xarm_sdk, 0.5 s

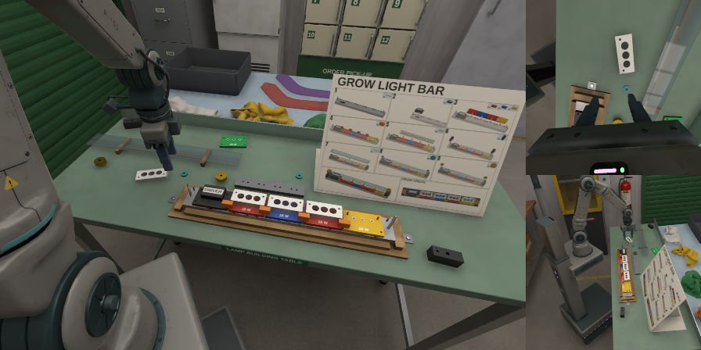R 394 -185 96, 0 0 -100, 93 -36 0, 52. Base. Camera -132 -162 509, 62 -35 -71, -48 -88 1
arm.set_servo_cartesian([394.4, -185.0, 96.0, -179.9, 0.1, 68.7])
arm.set_gripper_position(404)
base.move(0.0, 0.0, 0.0)

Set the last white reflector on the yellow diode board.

arm.set_servo_cartesian([451.9, -129.4, 46.3, -180.0, 0.1, 72.7])
